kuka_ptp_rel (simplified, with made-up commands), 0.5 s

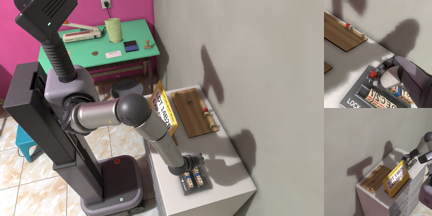R joints 134 26 -22 107 93 -35 -113, 476 -284 39, 0 38 -92, 100 2 0, 11, tips 14 23 104, 13 56 105, 6 37 54, -8 36 48. Torso joints 813. Base. Camera 264 -672 899, 14 63 -76, 97 -23 -2

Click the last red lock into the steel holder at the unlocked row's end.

PTP_REL {A1 2.55, A2 -1.30, A3 -1.21, A4 1.07, A5 -1.88, A6 -0.15, A7 2.65}
GRIP(13.5)
SET_thumb({thumb_x -0.3, thumb_y 1.2, thumb_z 0.0})
SET_index({index_x 1.0, index_y -0.6, index_z 0.0})
SET_middle({middle_x 0.0, middle_y -0.7, middle_z 3.4})
SET_ring({ring_x 0.1, ring_y -0.9, ring_z 3.9})
